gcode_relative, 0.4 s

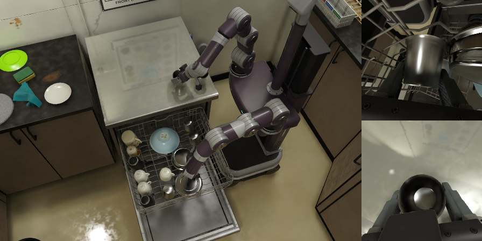R 423 -192 905, 31 -53 -79, -87 -50 0, 74. L 398 103 578, -50 -68 -54, 85 -50 -17, 59. Base. Camera 753 857 2241, -16 -50 -85, -95 31 0

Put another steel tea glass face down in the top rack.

T1 G91 G1 X-0.3 Y-0.2 Z0.1 A0.0 B0.2 C0.0 S63.7
T2 G91 G1 X0.3 Y-0.8 Z0.1 A0.3 B-0.2 C0.1 S76.3
